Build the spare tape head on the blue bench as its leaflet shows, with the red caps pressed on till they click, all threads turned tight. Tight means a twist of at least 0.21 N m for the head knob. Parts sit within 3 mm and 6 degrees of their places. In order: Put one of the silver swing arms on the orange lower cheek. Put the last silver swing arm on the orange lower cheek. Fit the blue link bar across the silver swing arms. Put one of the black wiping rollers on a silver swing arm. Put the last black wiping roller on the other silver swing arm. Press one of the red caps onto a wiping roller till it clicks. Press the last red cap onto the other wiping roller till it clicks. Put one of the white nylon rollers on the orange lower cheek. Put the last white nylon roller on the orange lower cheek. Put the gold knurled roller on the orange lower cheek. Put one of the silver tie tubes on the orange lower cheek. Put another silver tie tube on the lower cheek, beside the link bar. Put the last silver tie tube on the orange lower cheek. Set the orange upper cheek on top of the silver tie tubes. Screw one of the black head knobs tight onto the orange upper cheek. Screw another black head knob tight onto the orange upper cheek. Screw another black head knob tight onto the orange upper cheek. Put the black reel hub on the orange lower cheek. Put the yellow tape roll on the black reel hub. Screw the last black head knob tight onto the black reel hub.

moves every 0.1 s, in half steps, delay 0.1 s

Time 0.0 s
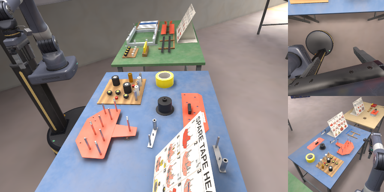C538 R346584442500600500513500401110e325504521

hold
R500494500
R500480500e500482500
R502464501e500464500
R502454501e499456502
R499452502e499458502
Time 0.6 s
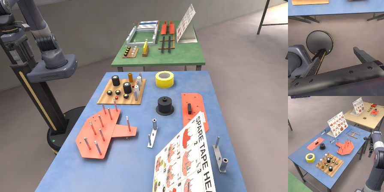C538 R347578442500600500513500401110e325500521

R499454502e499458502
R500458500e500458500
R502464501e501460498
R500478500e501466498
hold
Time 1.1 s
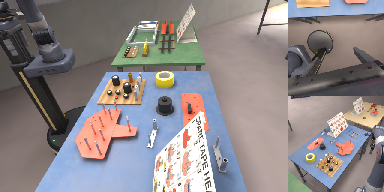C538 R346566442500600500513500401110e325489522

hold
hold
hold
hold
B501498500
B503491502
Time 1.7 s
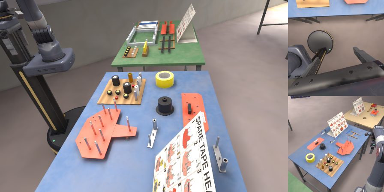C538 R346566442500600500513500401110e325487521

B506480504
B510468506
B513459507
R504500497 B516452508
B518446510
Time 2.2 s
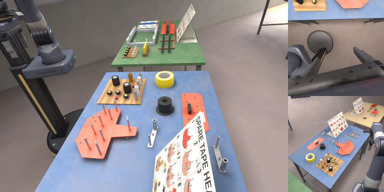C538 R354566431500600500514500401110e331487509

B519442511
B520439511
B520438511
B519441511
B518446510
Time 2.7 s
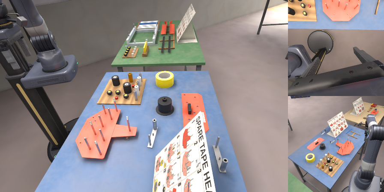C538 R373566402500600500518500402110e347487480

B516451509
B513460507
B510468506
B507480504
B503491502
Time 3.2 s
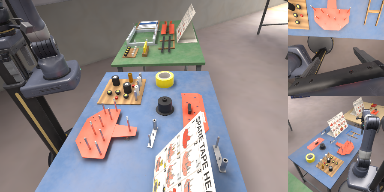C538 R389566381500600501521501402110e360487458

B504495501
B511491501
B522483502
B531476503
B538469503
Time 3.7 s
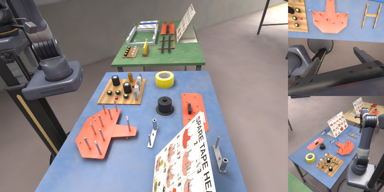C538 R396566377501600500522500402110e367487454

B544465504
B547463504
B549461505
B549460505
B547463504
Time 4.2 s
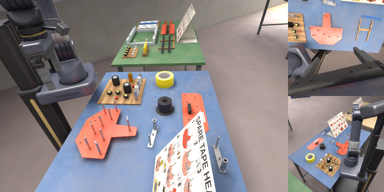C538 R425566365500600500524500403110e395487441

B542467504
B535472504
B527478503
B519484501
B510492501
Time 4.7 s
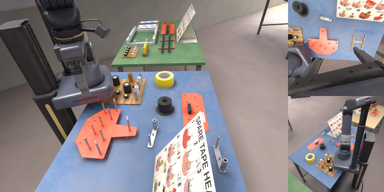C538 R452566354500600501525501403110e420487430

hold
hold
hold
hold
hold
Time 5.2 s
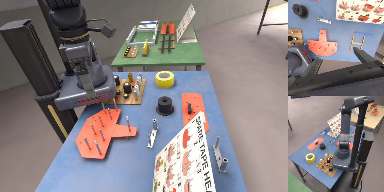C538 R455566353500600500525500403110e423487428

hold
R531506496500516496460
R568514491502532492460
R599520485502546488460
R614522482500556484460
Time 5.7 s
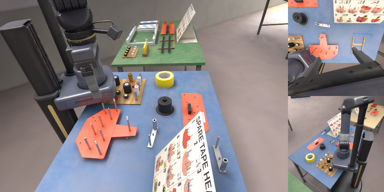C538 R462568352503600501514500401098e425488425

R620524480498558483460
R624524480496558482460
R627524479493560483463
R622522479492560485500
R624524476491562484500
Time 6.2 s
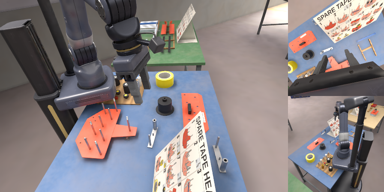C538 R495574346516598493460500408053e437493416

R621524474488560484500
R620524476485560485500
R620522476484562487500
R618520475485560490500
R617522476484560492500
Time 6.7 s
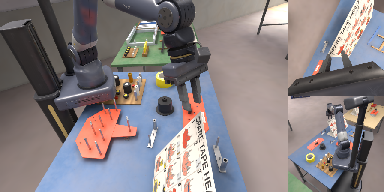C538 R528581339518594472416500445034e456503410

R607526478483556493500
R595526478484550496500
R570550483488538498500
R540590492492522498500
R515612497495510497500
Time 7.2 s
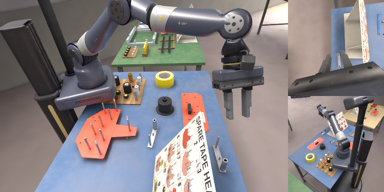C538 R555591334503589455400499491034e482528405

R503620499
R498622499
R497618501
R497600501
R497578501
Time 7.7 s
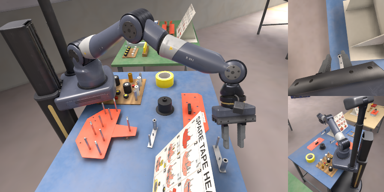C538 R557624333502588453400500496034e488542402

R497544501
R497516501
hold
hold
hold
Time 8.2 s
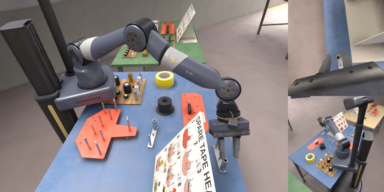C538 R557635333502588453400500496034e490548401

hold
hold
R496496503
hold
R499496502
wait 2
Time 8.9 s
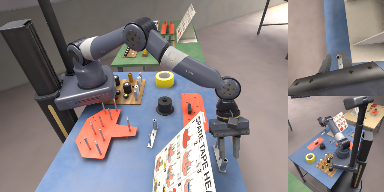C538 R557635333502588453400500496034e490548401

R496520503
R497544505499500502500
R498556504
R499554502
R498542499
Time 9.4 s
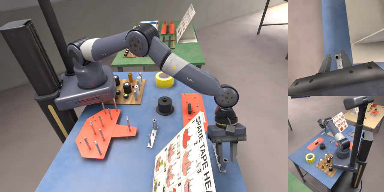C538 R557645334501588452400499496034e491553401

R497530501
R499514502
R499502502
hold
R497498501500500500466
hold
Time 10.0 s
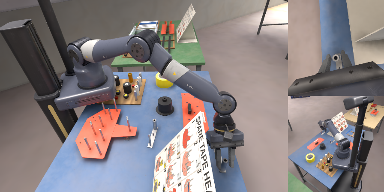C538 R557651334502588452400499496034e492558400

hold
hold
hold
hold
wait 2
R499466502
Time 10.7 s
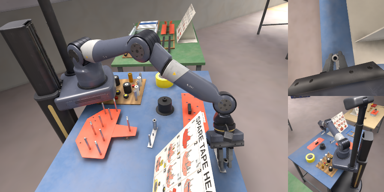C538 R557650334501588452400499496018e492558400

R499430502
R500402500
R497394501
R497390501501500498500
R496390503
